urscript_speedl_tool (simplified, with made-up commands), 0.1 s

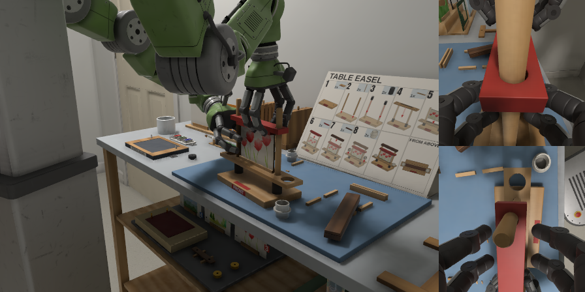R 109 196 809, 9 99 5, -84 10 -53, 42, tips 19 -29 147, 18 29 147, -18 29 146, -18 -29 146. L 58 260 896, 46 41 -79, -86 0 -51, 28, tips 19 22 147, 18 -22 146, -18 -22 146, -18 22 147. Base. Camera 381, -1 29 96, 100 2 0

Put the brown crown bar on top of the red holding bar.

right: speedl(in_tool([-0.002, -0.005, -0.047, 0.00, 0.00, 0.00]), a=5)
right: rq_move(172)
right: set_thumb([0.000, 0.000, 0.000])
right: set_index([0.000, 0.000, 0.000])
right: set_middle([0.000, 0.000, 0.000])
right: set_ring([0.000, 0.000, 0.000])
left: speedl(in_tool([0.000, 0.000, 0.000, 0.00, 0.00, 0.00]), a=5)
left: rq_move(199)
left: set_thumb([0.000, 0.000, 0.000])
left: set_index([0.000, 0.000, 0.000])
left: set_middle([0.000, 0.000, 0.000])
left: set_ring([0.000, 0.000, 0.000])
set_base([0.000, 0.000, 0.00])
